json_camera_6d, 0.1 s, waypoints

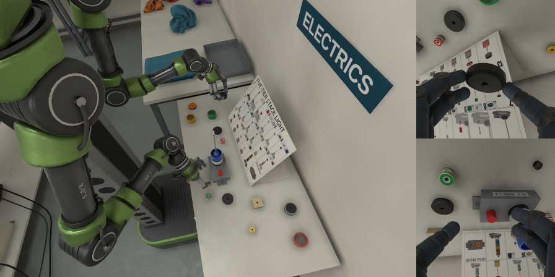R -13 152 900, 47 31 83, -36 -79 50, 64, tips 0 -41 145, 12 40 147, -12 40 146. L 74 -221 1059, 47 71 53, 49 -70 51, 41, tips 0 30 145, 12 -31 147, -12 -26 146. Base. Camera 947, -9 -56 -83
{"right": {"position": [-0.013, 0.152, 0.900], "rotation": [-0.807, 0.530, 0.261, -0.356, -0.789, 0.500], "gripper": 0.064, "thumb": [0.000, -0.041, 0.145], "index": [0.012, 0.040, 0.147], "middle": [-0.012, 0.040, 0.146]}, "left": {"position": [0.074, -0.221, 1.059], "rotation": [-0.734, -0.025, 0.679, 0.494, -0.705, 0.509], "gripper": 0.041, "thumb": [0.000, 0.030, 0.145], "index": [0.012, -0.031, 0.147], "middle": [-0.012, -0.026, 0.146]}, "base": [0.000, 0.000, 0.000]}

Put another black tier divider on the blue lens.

{"right": {"position": [-0.018, 0.184, 0.903], "rotation": [-0.840, 0.397, 0.369, -0.174, -0.843, 0.509], "gripper": 0.065, "thumb": [0.000, -0.041, 0.145], "index": [0.012, 0.039, 0.147], "middle": [-0.012, 0.041, 0.146]}, "left": {"position": [0.079, -0.192, 0.970], "rotation": [-0.738, 0.000, 0.674, 0.474, -0.711, 0.520], "gripper": 0.027, "thumb": [0.000, 0.028, 0.145], "index": [0.012, -0.028, 0.147], "middle": [-0.012, -0.026, 0.146]}, "base": [0.001, 0.000, 0.000]}
